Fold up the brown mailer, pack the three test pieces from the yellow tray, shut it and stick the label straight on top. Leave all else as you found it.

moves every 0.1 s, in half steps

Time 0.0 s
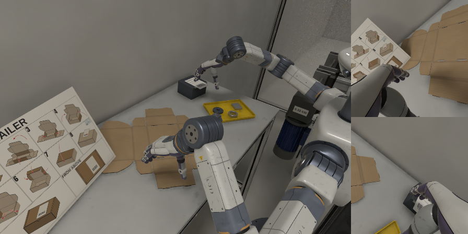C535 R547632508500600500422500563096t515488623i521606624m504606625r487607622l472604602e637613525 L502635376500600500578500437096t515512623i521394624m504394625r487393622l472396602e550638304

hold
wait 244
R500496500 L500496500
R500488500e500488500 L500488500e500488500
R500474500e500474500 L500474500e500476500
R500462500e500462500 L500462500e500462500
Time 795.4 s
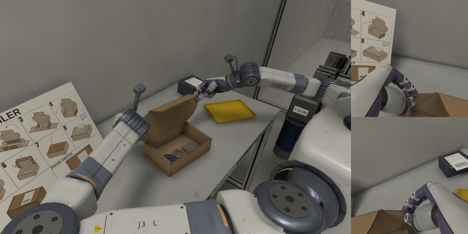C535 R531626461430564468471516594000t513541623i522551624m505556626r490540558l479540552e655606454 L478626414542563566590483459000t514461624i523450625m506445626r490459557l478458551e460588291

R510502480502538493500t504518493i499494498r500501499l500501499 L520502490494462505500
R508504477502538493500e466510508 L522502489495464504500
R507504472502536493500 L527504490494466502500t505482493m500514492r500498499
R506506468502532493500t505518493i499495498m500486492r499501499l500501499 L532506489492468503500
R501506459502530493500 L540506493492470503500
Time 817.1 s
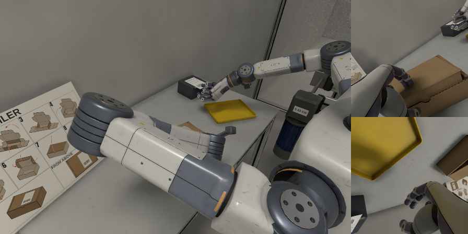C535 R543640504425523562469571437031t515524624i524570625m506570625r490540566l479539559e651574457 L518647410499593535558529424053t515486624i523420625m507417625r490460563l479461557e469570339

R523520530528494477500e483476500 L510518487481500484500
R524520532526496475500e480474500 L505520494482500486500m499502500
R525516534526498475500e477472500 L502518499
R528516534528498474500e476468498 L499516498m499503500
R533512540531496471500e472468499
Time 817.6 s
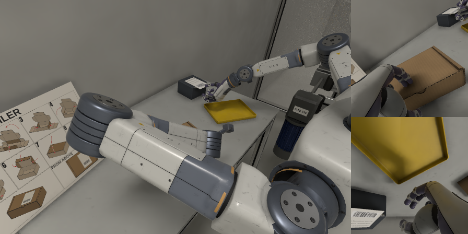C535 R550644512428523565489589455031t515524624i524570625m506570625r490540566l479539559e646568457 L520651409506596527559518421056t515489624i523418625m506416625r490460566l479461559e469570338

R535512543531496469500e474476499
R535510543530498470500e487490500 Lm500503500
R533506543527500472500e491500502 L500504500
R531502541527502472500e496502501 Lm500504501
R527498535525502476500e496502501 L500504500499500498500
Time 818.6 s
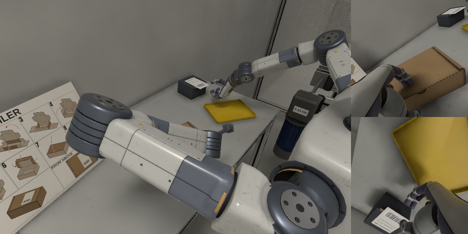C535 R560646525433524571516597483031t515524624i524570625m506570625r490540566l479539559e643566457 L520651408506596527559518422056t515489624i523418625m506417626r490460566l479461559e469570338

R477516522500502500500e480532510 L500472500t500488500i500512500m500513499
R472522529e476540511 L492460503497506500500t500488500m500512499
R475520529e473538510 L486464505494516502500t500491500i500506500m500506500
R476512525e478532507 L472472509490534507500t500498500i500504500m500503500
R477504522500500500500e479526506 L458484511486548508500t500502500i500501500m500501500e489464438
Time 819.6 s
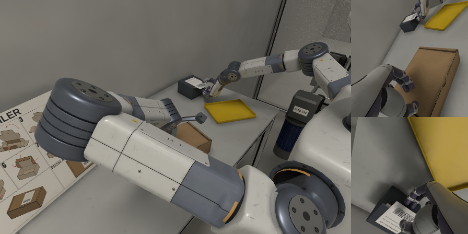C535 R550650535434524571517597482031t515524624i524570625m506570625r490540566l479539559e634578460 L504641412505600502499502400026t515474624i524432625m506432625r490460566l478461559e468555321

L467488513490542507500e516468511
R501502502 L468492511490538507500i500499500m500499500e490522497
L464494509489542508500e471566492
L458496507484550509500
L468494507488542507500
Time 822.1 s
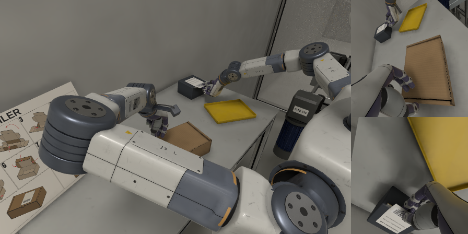C535 R551649535434524571516597483000t515539625i524552626m506552626r490540566l479539559e634578460 L494639414496599490458490410030t515475625i524431626m506431626r490460566l478461560e465562322

R515484484t500507497i498494498m500498498r500500497l500500498e535498496
R522478479499500498500t500507497m500497498l501500497e542500496
R525470474t501509497i499494498m499495498r500500497e551502494
R527466470r500500497l501501497e554496492
R530460467497500500500
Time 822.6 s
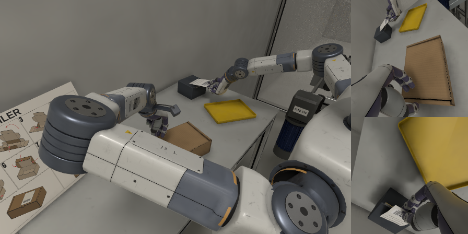C535 R557643528434525571517597482000t515539624i524550626m506552625r490540562l479540556e645577458 L494639414496599490458490410030t515475625i524431626m506431626r490460566l478461560e465562322

R532452463496500498500r500500497l500500498
R539440458494500495500r500501497l500500498
R541432454495500494500
R519444438495500494500r500501497l500501498
R486466418495502496500
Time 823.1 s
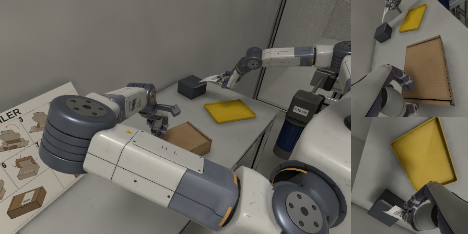C535 R564629516436531570521595478000t515539624i524549625m506552625r490541558l478540553e659572454 L494639414496599491458490410030t515475625i524431626m506431626r490460566l478461560e465562322

R458486401496504498500e486480501
R446494395499504498500r500501499l500501499e469478506
R445496394499504498500e460476507
R445496391497504500500
R446496393497504500500
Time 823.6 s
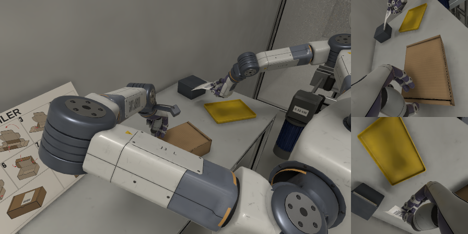C535 R551627489439533572521595475000t515539624i524549625m506552625r490542557l478542551e652567455 L494639414496599490458490410030t515475625i524431626m506431626r490460566l478461560e465563322

R446496393498504497500
R446498393498504497500e423476508
R446498395e417472503
R447502397497504500500e409476499
R451508399496504498500e408484497
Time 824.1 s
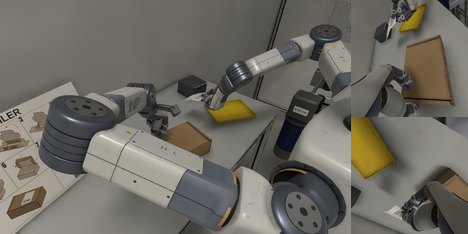C535 R538627463442535574522594473000t515539624i524549625m506552625r490542557l478542551e633562457 L494639414496599490458490410030t515475625i524431626m506431626r490460566l478461560e465562322

R452512401496504498500e404490492
R452512403e402490486
R452512403498502497500
R452512403498504497500
R452514401496504498500
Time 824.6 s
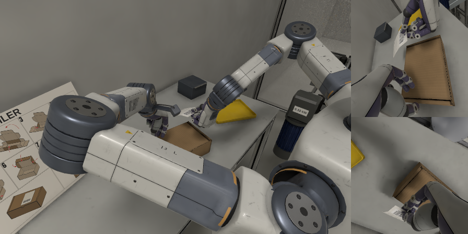C535 R526630439445538574523593470000t515539624i524549625m506552625r490542557l478542551e608560453 L494639414496599490458490410030t515475625i524431626m506431626r490460566l478461560e465562322

R452514403497504500500e399502463
R468522424496502498500i498495498m500497499r500501499
R487532452
R502542479496500498500
R509546488495500496500
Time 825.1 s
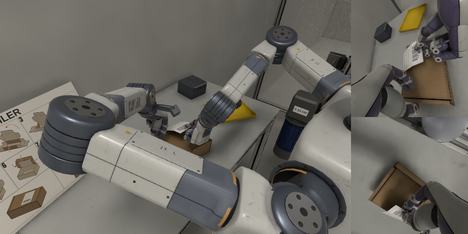C535 R521638425447541574524591467000t515539624i524549625m506552625r490543556l478542551e591563447 L494639414496599490458490410030t515475625i524431626m506431626r490460566l478461560e465562322

R510540490
R509532488
R508524487
R508520487
R509520488
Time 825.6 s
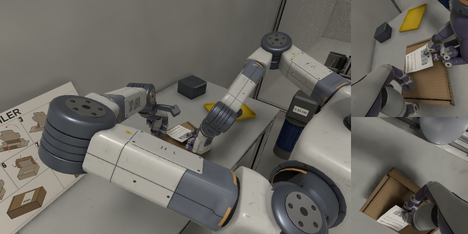C535 R523645422447542574525591466000t515539624i524549625m506552625r490543556l478542551e588568447 L494639414496599490458490410030t515475625i524431626m506431626r490460566l478461560e465562322

R508520491
R507516492
hold
hold
Rm500501500
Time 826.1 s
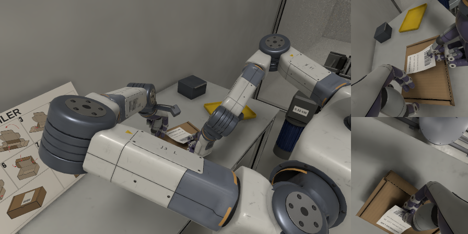C535 R524647421447542574525591466000t515538625i524550625m506549624r490543556l478542551e588570447 L494639414496599491458490410030t515475625i524431626m506431626r490460566l478461560e465562322

hold
L506504508
L525512536500502500500
L544520562
L555526576500502500500e531508587
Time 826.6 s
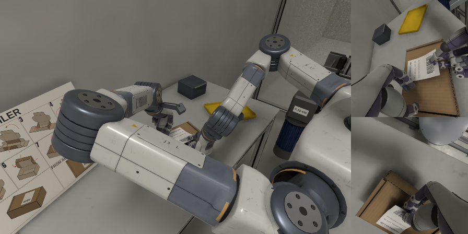C535 R524647420447542574525591466000t515538625i524550625m506549625r490543556l478542551e588570447 L500642422496599490457490410030t515475625i524431626m506431626r490460566l478461560e467564330

Re498494497 L555528573e534510585
L545530556501502502500e531510567
L533528537
L520528520
L512526509
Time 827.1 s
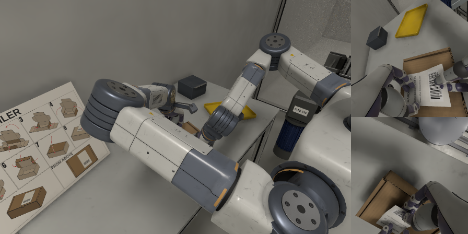C535 R525647420447542574525591466000t515538625i524549625m506550625r490543556l478542551e587569447 L509649433495599491456490411029t515475625i524431625m506431625r490460566l478461560e474566345

L502522503
L500524500
hold
Li501496501m500497501
Li501495502m501495502
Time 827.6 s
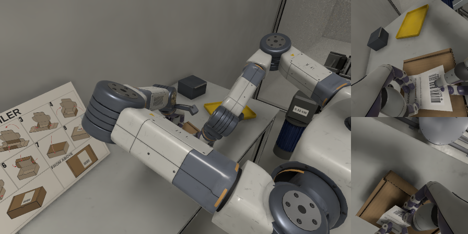C535 R525647420447542574524591466000t515538625i524549625m506550625r490543556l478542551e587569447 L509649434496600493457492410026t515475625i523435624m506434624r490460566l478461560e474567345

Li501494502
Li501493502m501494502
Li501492502m500494502
Li501491502m500493502
Li501490502
Rt501511496m501501500 Lm500493503
Li502489502m500493503
Rt501510497 Lm500492503
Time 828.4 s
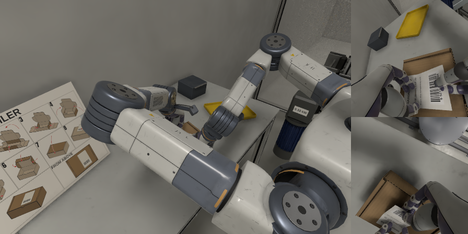C535 R524647420447542574524591466000t515539624i524550625m506550625r490543556l478542551e587569447 L509649433496600493457492410027t515475625i523434625m506432624r490460566l478461560e474567345

R500504503t500504499i499498499 Li502489502
R500502503t500499500i500501500m499500500 Li502488502
R500500503t500497500i500502500m500503500
R500498503t500496500i500505500m500505500 Li502487502m500492503
R500498503t500492500i500511500m500511500r500499502l500499501
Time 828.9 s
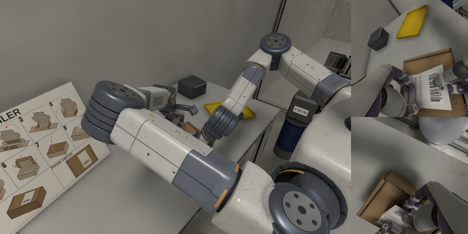C535 R524647420447542574525591466002t515536625i524552626m506552625r490543556l478542551e588569447 L509649433496600493457492410028t515475625i523433625m506432624r490460566l478461560e474567345

R501498502t500496500i500511500m500512500r500498506l500500503 Li502486503m501491504
R501498502i500506500m500513500r500499505l500499504
Rm500512501r500499503
R503502498t500501500m500511501r500500502l501497504 Li503485502m500491503
R507504492m500511502r500500502l501499504
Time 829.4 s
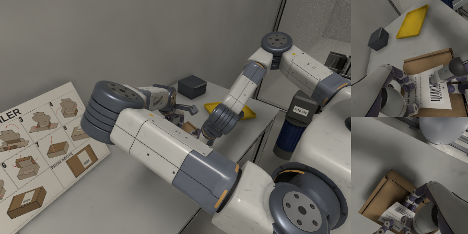C535 R524645421447542574524591466014t515532625i524561625m506560624r490541562l478540556e588568447 L509649433496600493457492410028t515475625i524433626m507431625r490460566l478461560e474567345

R510504490r500500502l501499503
R510506487m501509502r500500502 Li502484501
R515506484m501508501r500500502l500500501 Li502484501
R520504477
R525504471r500499501 Li502485501
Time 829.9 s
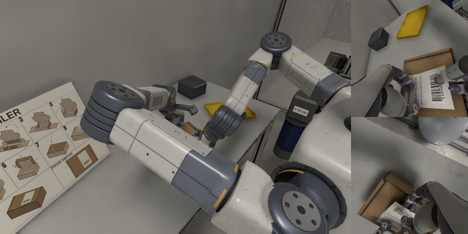C535 R526645418447541574524591466016t515532625i524563626m506563626r490541565l479539559e587568447 L509649433496600493456492410029t515475625i524431625m507431625r490460566l478461560e474567345

R527504467m501506500r500499501
R523504470m501505499 Lm500491503
Rm500496500 Li501490501
Rm499493499 Li501492501
Li501493501m500494502
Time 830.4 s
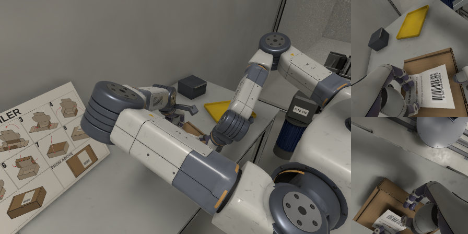C535 R530645413447542574525591466016t515532625i524562625m507565626r490540566l478539559e586568446 L509649433496600494456492410033t515475625i524426626m506429626r490460566l478461560e474567345

R498502504 Li501494501
Li501494502
Li501495502
R496504505 Li501496501m500495502
R496504508 Li500496501
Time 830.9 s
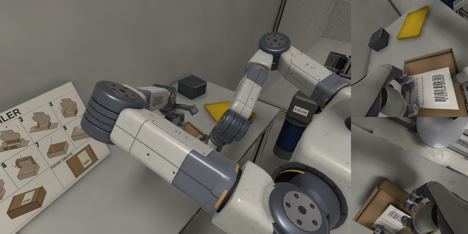C535 R530645413447542574525591466015t515532625i524562625m506562625r490540566l478539559e586568446 L509648433496600494457493410032t515475625i524427626m506428626r490460566l478461560e474567345

Li500496501
Li500497501m501496502
Lm501497502
Li500498500m501497501
R503502508
